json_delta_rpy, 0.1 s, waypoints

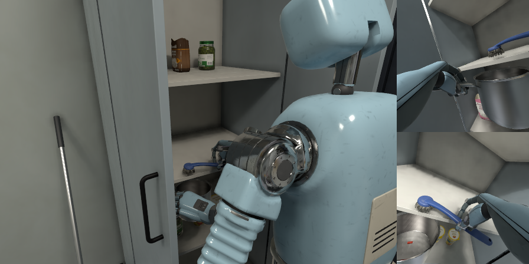R 500 -1 922, 13 18 -97, 96 -27 8, 0, tips 20 72 128, 27 106 127, 5 65 95, -12 104 123, -28 130 106. L 421 191 831, 56 -4 -83, -67 -61 -43, 0, tips 17 -85 123, 24 -97 126, 6 -93 126, -11 -94 122, -27 -113 107. Camera -234 456 1373, 84 -42 -34, -45 -89 -2

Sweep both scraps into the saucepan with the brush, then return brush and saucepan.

{"right": {"position": {"x": 6.1, "y": 8.3, "z": 9.5}, "rotation": {"roll": 0.1, "pitch": 0.0, "yaw": 0.1}, "thumb": {"thumb_x": -0.9, "thumb_y": 4.4, "thumb_z": -1.5}, "index": {"index_x": -0.7, "index_y": -3.8, "index_z": -0.8}, "middle": {"middle_x": 0.0, "middle_y": 0.1, "middle_z": 0.3}, "ring": {"ring_x": 0.0, "ring_y": -2.3, "ring_z": -0.4}, "little": {"little_x": 0.2, "little_y": 0.2, "little_z": -0.1}}, "left": {"position": {"x": -1.6, "y": 3.8, "z": 0.7}, "rotation": {"roll": -0.2, "pitch": -0.7, "yaw": 3.8}, "thumb": {"thumb_x": 0.7, "thumb_y": -6.9, "thumb_z": -3.2}, "index": {"index_x": -0.7, "index_y": 5.7, "index_z": -2.2}, "middle": {"middle_x": -0.2, "middle_y": 1.5, "middle_z": -0.3}, "ring": {"ring_x": 0.0, "ring_y": -0.8, "ring_z": 0.1}, "little": {"little_x": -0.1, "little_y": 0.3, "little_z": 0.1}}}
